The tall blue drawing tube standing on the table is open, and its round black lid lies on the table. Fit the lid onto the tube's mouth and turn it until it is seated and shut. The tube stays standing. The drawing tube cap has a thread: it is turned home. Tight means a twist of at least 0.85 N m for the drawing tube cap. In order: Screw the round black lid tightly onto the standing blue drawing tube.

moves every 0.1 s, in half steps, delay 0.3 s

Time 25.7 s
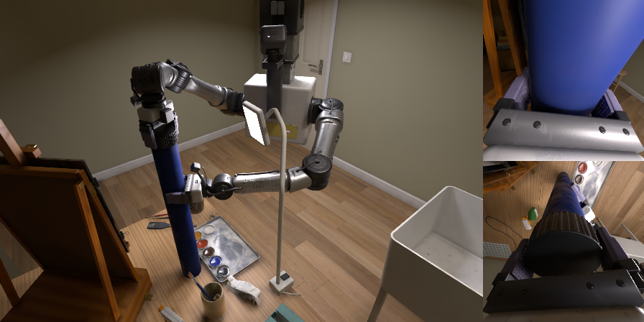C533 R438601436500600500549500587087e435575515 L434649436400500496496500600080e561645450

R498506496499516498500
R498506496499516498500
R501500502500498500500 L500500500500500500500
hold
hold
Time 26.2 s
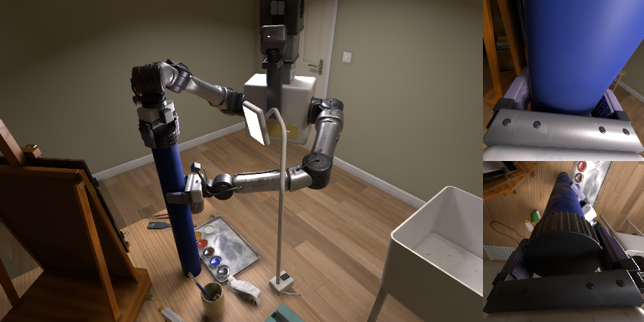C533 R438601436500600500554499584087e435575515 L434649436400500496496500600080e561644450

hold
hold
L500502504502502499514
hold
hold
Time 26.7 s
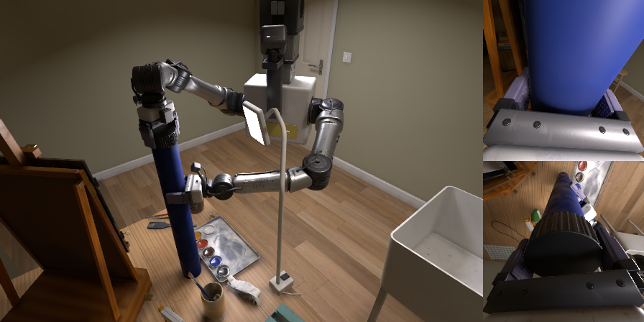C533 R438601436500600500554500584087e434575515 L434649436400500495495501600080e561645450

hold
hold
L499502507500502500500
R499502498498500501510
hold
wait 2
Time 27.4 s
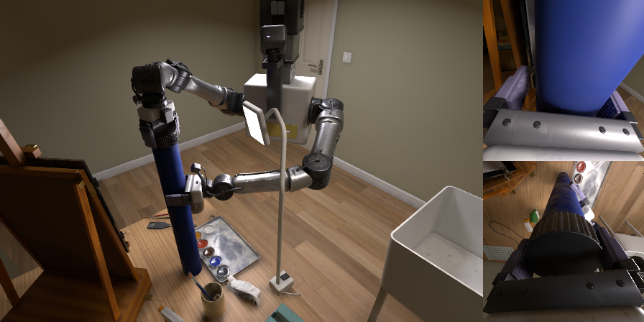C533 R438601437500600501552499585087e435575515 L434649436400500495495499600094e561645450

R499500498
hold
R500496500 L504498500
R500488500 L513500500
R500472500 L530502501
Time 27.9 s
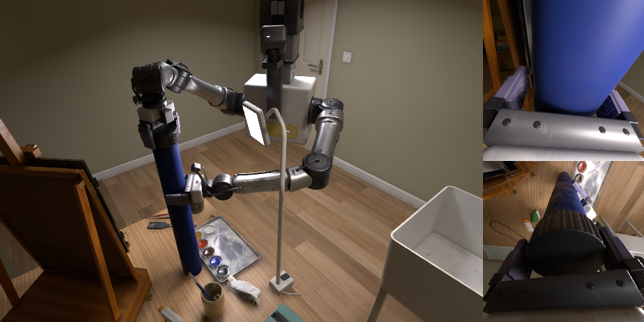C533 R438601436500600500552500585094e435575515 L434649436400500496496500600094e561644450

R501450502 L553500503
R504436509 L569498504
R512436528 L579500506
R514446547e495464538 L579500506
R515456557e481462552 L579500506
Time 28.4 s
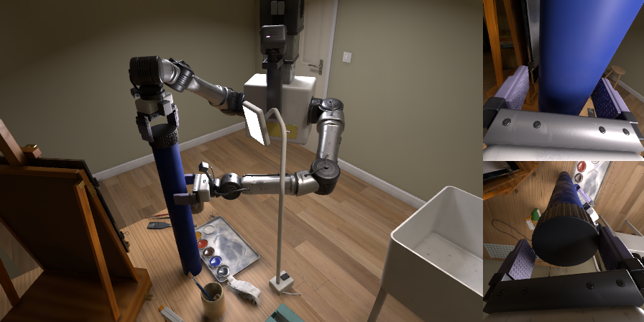C533 R439591437500600500552500585094e439573514 L444649436400500496496500600094e572653449

R515466553e479470548 L567500505
R512476539e486480534 L546500504
R507488523 L524500504
R503494510 L509498500
L502500499
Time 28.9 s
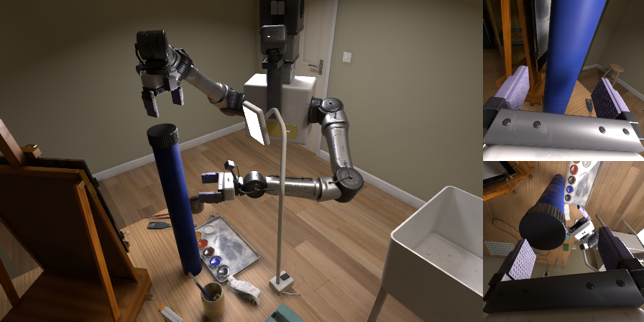C533 R442581449500600500552500585094e436565525 L463649438400500496496500600094e589660448

hold
hold
hold
hold
hold
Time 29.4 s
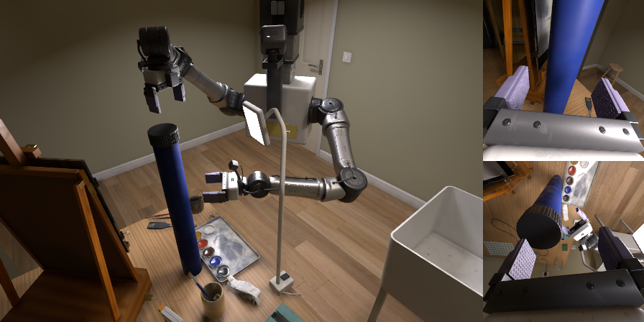C533 R443580451500600500552500585094e435565526 L464649438400500496496500600094e591659448

hold
hold
hold
hold
hold
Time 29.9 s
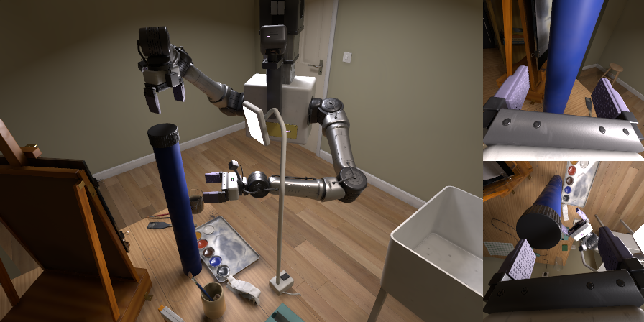C533 R443580451500600500552500585094e435565526 L464649438400500496496500600094e591659448

hold
hold
hold
hold
hold
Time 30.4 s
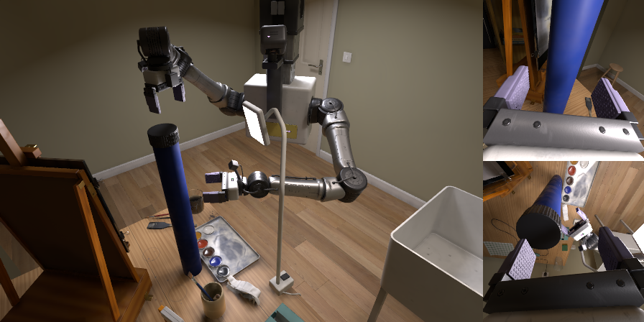C533 R443580451500600500552500585094e435565526 L464649438400500496496500600094e591659448

hold
hold
hold
hold
hold
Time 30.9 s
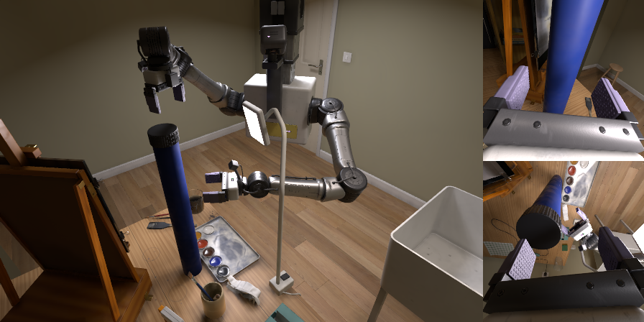C533 R443580451500600500552500585094e435565526 L464649438400500496496500600094e591659448

hold
hold
hold
hold
hold
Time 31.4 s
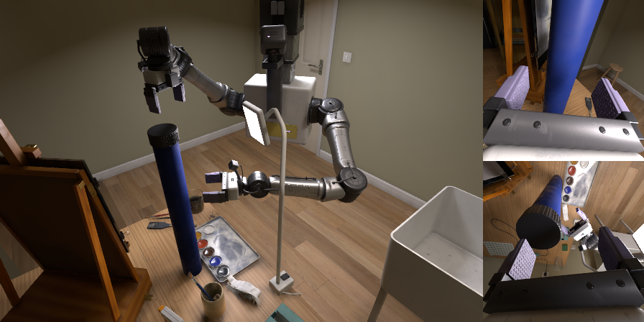C533 R443580451500600500552500585094e435565526 L464649438400500496496500600094e591659448

hold
hold
hold
hold
hold
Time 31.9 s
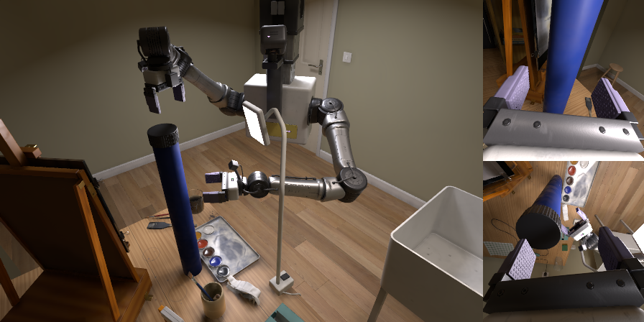C533 R443580451500600500552500585094e435565526 L464649438400500496496500600094e591659448

hold
hold
hold
hold
hold
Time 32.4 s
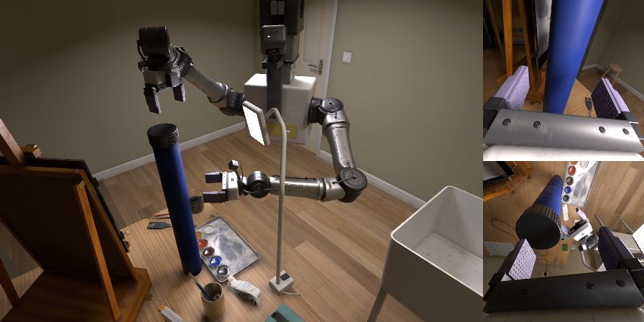C533 R443580451500600500552500585094e435565526 L464649438400500496496500600094e591659448

done
